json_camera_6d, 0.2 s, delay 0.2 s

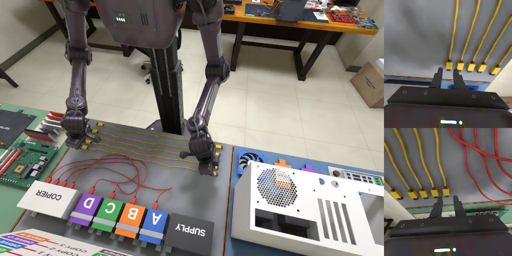R -528 76 847, -39 47 80, -21 80 -57, 26. L 88 185 776, 28 60 75, 21 -80 56, 26. Base. Camera 1540, 1 -58 -82
{"right": {"position": [-0.528, 0.076, 0.847], "rotation": [0.898, 0.387, 0.209, -0.211, 0.796, -0.568], "gripper": 0.026}, "left": {"position": [0.088, 0.185, 0.776], "rotation": [-0.935, -0.001, 0.356, 0.215, -0.798, 0.562], "gripper": 0.026}, "base": [0.000, 0.000, 0.000]}

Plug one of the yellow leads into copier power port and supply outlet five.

{"right": {"position": [-0.581, 0.053, 0.863], "rotation": [0.881, 0.437, 0.181, -0.274, 0.784, -0.558], "gripper": 0.026}, "left": {"position": [0.025, 0.197, 0.767], "rotation": [-0.920, -0.059, 0.388, 0.285, -0.780, 0.557], "gripper": 0.026}, "base": [-0.006, 0.026, 0.070]}
